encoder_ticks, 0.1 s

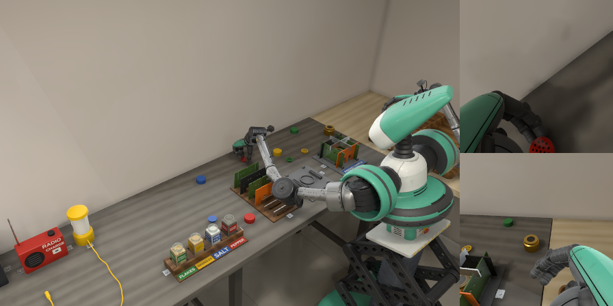R joints -14 61 71 118 106 -91 33, 375 -395 207, 5 63 -78, 99 -12 -3, 60, tips 16 9 125, 24 84 125, 6 84 125, -10 41 66, -22 39 59. L joints 78 25 -44 64 38 -75 24, 733 209 24, -1 0 -100, -100 -2 1, 31, tips 15 -21 124, 24 -67 125, 6 -68 126, -10 -40 66, -21 -39 60. Torso joints 168. Base. Camera -500 1246 1130, 66 -51 -56, -61 -79 0
1887,2743,2856,3395,3256,1013,2422,60,16,9,125,24,84,125,6,84,125,-10,41,66,-22,39,59,2937,2335,1553,2781,2480,1190,2324,31,15,-21,124,24,-67,125,6,-68,126,-10,-40,66,-21,-39,60,168,0,0,2048

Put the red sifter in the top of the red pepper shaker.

1887,2742,2856,3395,3256,1013,2422,60,15,9,125,24,84,125,6,84,125,-10,41,66,-21,39,59,2955,2357,1571,2817,2499,1144,2311,14,16,-38,120,23,-63,123,6,-60,123,-10,-40,63,-20,-39,57,168,0,0,2048
